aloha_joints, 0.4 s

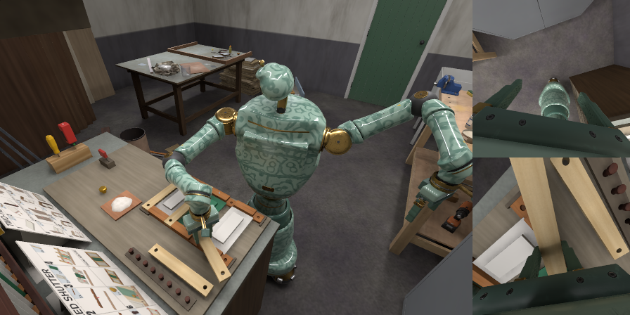R joints 82 28 -65 88 122 -133 53, 548 -150 92, 2 1 -100, 77 -64 1, 39. L joints 41 131 -39 113 149 -91 67, 283 537 217, 0 0 -100, 70 -71 0, 110. Torso joints 284. Base. Camera 978 119 827, -75 -26 -61, -34 94 1
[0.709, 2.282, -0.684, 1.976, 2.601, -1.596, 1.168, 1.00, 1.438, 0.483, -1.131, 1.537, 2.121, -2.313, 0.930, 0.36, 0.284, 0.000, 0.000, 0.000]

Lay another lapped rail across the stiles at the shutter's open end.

[0.712, 2.285, -0.684, 1.976, 2.604, -1.597, 1.167, 1.00, 1.528, 0.456, -1.306, 1.750, 2.137, -2.173, 1.686, 0.28, 0.284, 0.000, 0.000, 0.000]
